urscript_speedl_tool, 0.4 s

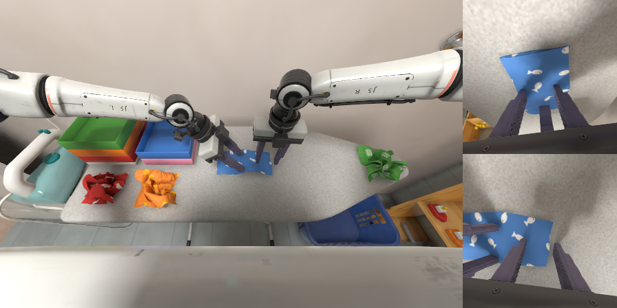R 121 439 285, -2 100 0, 100 2 -7, 51. L 29 443 284, 58 81 0, 0 0 100, 51. Base. Head 0 55. Camera 1344, 0 82 57, 100 0 0

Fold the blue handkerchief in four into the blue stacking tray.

speedl(in_tool([0.000, 0.000, 0.001, 0.00, 0.00, 0.00]), a=5) # right
rq_move(147) # right
speedl(in_tool([0.001, -0.001, 0.005, 0.00, 0.00, 0.00]), a=5) # left
rq_move(153) # left
set_base([0.000, 0.000, 0.000])
set_head([0.00, 0.00])
